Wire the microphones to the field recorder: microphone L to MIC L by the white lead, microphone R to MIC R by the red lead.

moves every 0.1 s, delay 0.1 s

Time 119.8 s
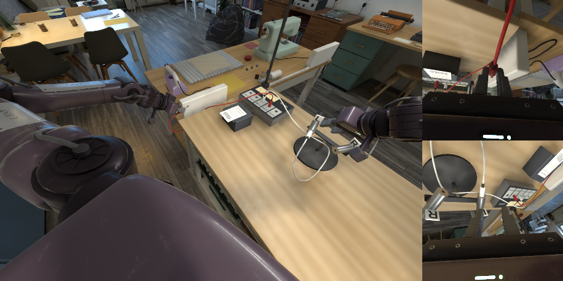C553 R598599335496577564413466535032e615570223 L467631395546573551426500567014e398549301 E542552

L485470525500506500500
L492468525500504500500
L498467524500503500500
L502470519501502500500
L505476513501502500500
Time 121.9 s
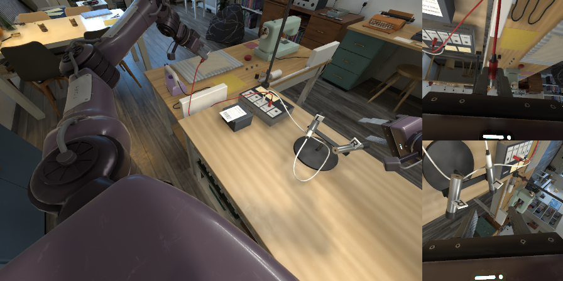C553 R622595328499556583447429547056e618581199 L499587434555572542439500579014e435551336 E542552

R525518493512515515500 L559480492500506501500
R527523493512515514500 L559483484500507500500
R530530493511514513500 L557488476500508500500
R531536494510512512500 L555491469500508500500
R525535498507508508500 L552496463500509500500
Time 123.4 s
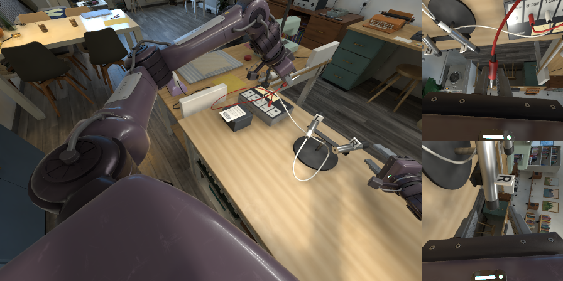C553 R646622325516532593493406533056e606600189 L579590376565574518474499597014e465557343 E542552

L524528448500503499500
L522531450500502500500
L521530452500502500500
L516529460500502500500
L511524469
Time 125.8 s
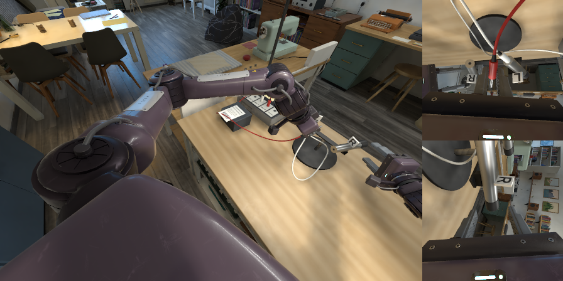C553 R644622327514532594493406533056e607600191 L594613343566573514479500598014e473568341 E542552

R487499515500497500500 L485499510500497500500 B500500484
R484500518500497500500 L483499511500497500500 B500500482
R483499519500496499500 L481499512500496500500 B500500481
R481499520500496500500 L480500512500495500500 B500500479
R481499520500496500500 L479499512500496500500 B500500479
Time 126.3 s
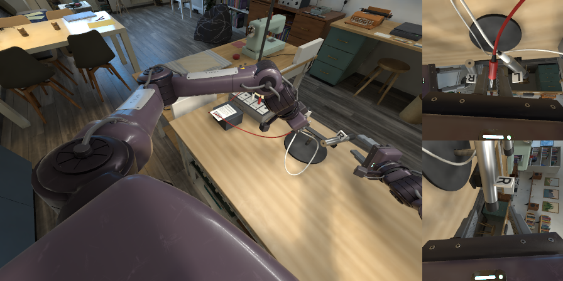C553 R636621338508532594490406533056e606601200 L585613349565574519472500596014e465567342 E542552

R481499519500495500500 L479499512500496500500 B500500479
R481498519500496500500e499496520 L479499512500496500500 B500500479
R481499518500496500500e498496519 L480500511500496500500 B500500479
R482499516501496500500e496497519 L482499510500496500500 B500500481
R484499513500497500500 L484499508500496500500 B500500483
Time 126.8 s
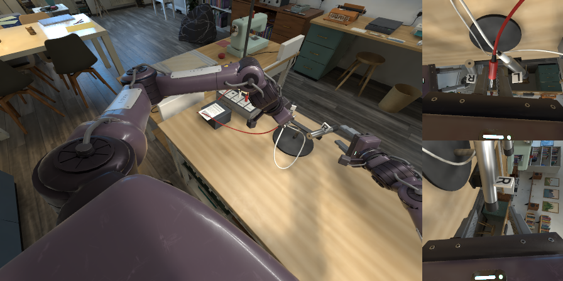C553 R627621348501532595488406532056e605600209 L575613356564574524465500594014e455566341 E542552

R486498511500497500500 L486499506500497500500 B500500486
R489499508 L488499505501498500500 B500500489
R492500506500499500500 L492499503 B500500491
R496499503500499500500 L495499501500499500500 B500500494
hold
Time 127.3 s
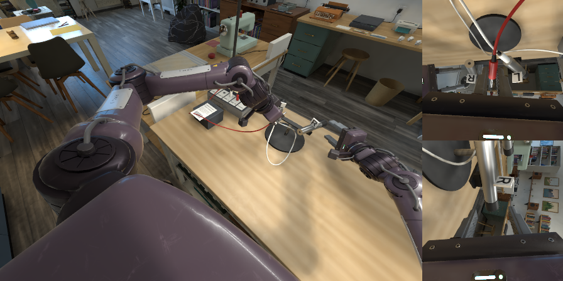C553 R620622354496532595487406531056e603599215 L568613360562573527460500592014e449566340 E542552

R499499499 L499499499
hold
hold
hold
L501499498
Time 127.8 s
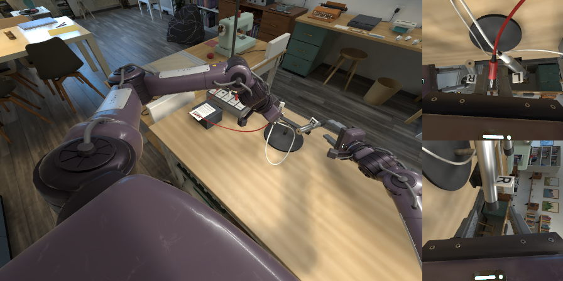C553 R620622354496532595486406531056e603599215 L567613360562573527460500592014e449566340 E542552

L508501493499500503500
L515504488497500506500
L519508485495500511500
R501500500 L517510484494500516500
R501502505 L513510484493500518500e556486500
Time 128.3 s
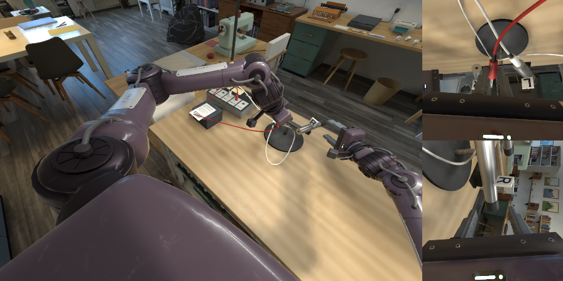C553 R620622355496532595486406531056e603599215 L575617354550584521460500592014e466565342 E542552

R501505511 L509509486492500518500e554480496
R500507519 L507509489493500517500e551479492
R499508525 L506510491494500515500e547480489
R498507522 L506510493495500511500e537483489
R498504516 L506509494496500508500e530488490
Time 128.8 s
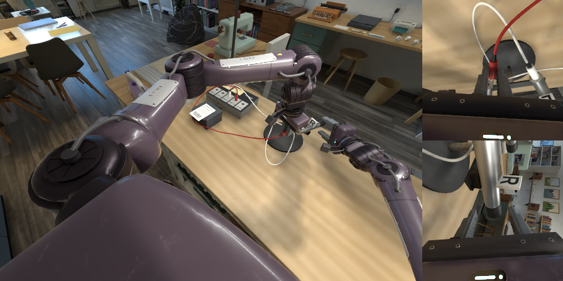C553 R620627364495532595487406531056e599597225 L579623349524596510460500592014e487557339 E542552

R498502509 L505508496e520494492
R498500504500500500466 L504506498e510497496
R499499501 L501504499
hold
hold
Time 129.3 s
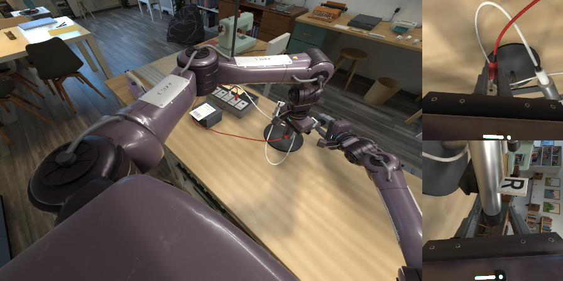C553 R620627369495532595486406531056e597594232 L581626348519598508460500592014e495552336 E542552

hold
hold
hold
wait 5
L500499498
hold
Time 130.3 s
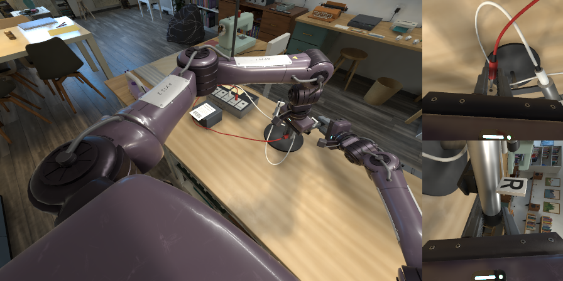C553 R620627369495532595486406531031e597594232 L581627348519598508460500592014e495552336 E542552

L500499498
hold
hold
L501499500
Re498497504 L502500502500499500500e508496496
L503500502e508494496
